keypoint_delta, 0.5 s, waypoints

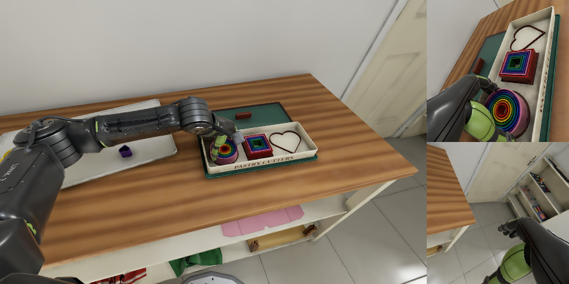R 528 245 142, 0 100 1, 63 -1 78, 96, tips 15 -12 123, 21 106 124, 4 106 125, -13 107 122, -28 104 102. L 31 476 401, 0 100 -1, -57 -1 -82, 81, tips 15 1 125, 23 -95 126, 6 -94 125, -10 -43 56, -22 -42 51. Base. Head 10 48. Camera 515, 0 75 67, 100 0 0

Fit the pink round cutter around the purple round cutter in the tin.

R501500500499501501499501501 L501502500505500510491500490t499494500i500503500m500504500r500501500l501501501 B500500500
